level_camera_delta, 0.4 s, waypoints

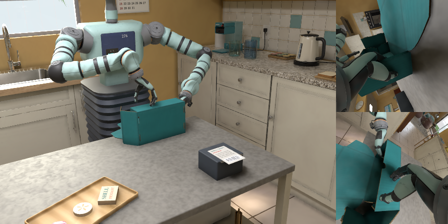R -117 430 1315, -23 97 -1, 97 23 3, 53, tips 13 6 105, 17 72 106, 4 72 105. L 49 548 1395, 25 57 -78, 95 0 31, 7, tips 14 -38 103, 17 -57 104, 3 -58 103. Base. Camera 605, -1 34 94, 100 3 0

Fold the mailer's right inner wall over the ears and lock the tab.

R497514499501500504512i499510499m502513502 L497500498500501501509t500506500i500493500m500493501 B500500500
